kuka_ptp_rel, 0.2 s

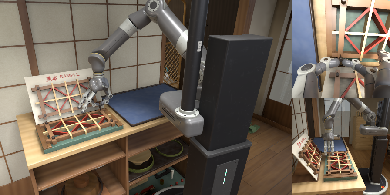R joints -17 47 34 98 -47 52 -49, 476 396 880, -1 3 -100, -21 98 3, 6, tips 0 -17 158, 30 110 168, 0 12 160, -30 110 168. Torso joints 777. Base. Camera -650 575 1432, 84 -36 -41, -38 -93 3

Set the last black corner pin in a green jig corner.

PTP_REL {A1 -0.05, A2 0.32, A3 -0.17, A4 -0.10, A5 -0.09, A6 -0.25, A7 0.07}
GRIP(0.0)
